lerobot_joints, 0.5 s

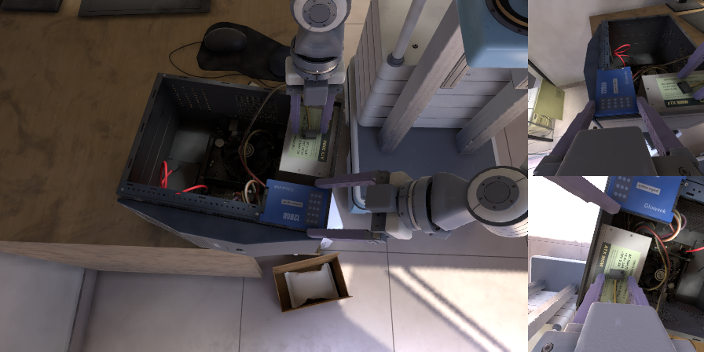R joints 72 29 128 26 23 -98, 428 -504 173, 17 1 -98, 4 -100 0, 36. L joints -56 71 52 67 34 -93, 575 -487 182, -12 -76 -64, -99 15 0, 69. Torso joints 816. Camera 721 -540 728, -34 -6 -94, -5 100 -5
{"right_j1.pos": 71.8, "right_j2.pos": 28.9, "right_j3.pos": 127.8, "right_j4.pos": 25.9, "right_j5.pos": 22.7, "right_j6.pos": -97.7, "right_grip.pos": 46, "left_j1.pos": -56.5, "left_j2.pos": 71.1, "left_j3.pos": 52.3, "left_j4.pos": 66.8, "left_j5.pos": 34.3, "left_j6.pos": -92.5, "left_grip.pos": 86, "t1.pos": 815.9}

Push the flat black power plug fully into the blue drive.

{"right_j1.pos": 71.8, "right_j2.pos": 29.2, "right_j3.pos": 127.8, "right_j4.pos": 26.2, "right_j5.pos": 22.3, "right_j6.pos": -98.1, "right_grip.pos": 46, "left_j1.pos": -56.4, "left_j2.pos": 71.3, "left_j3.pos": 52.0, "left_j4.pos": 66.5, "left_j5.pos": 34.5, "left_j6.pos": -92.2, "left_grip.pos": 74, "t1.pos": 815.8}
